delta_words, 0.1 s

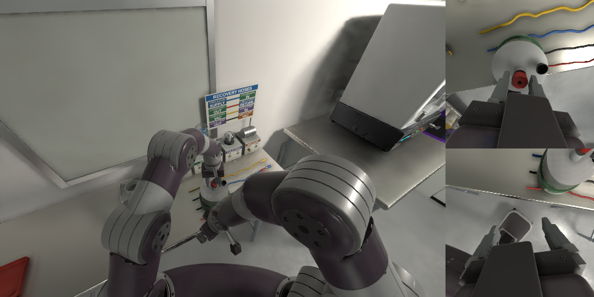R -43 626 248, -24 95 21, 68 0 74, 91. L -42 663 467, 1 100 -1, 100 -1 6, 43. Base. Camera 823, 0 69 73, 100 0 0

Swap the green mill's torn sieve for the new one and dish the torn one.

R right 0 L down 1 near 1 cw 27 B500500500
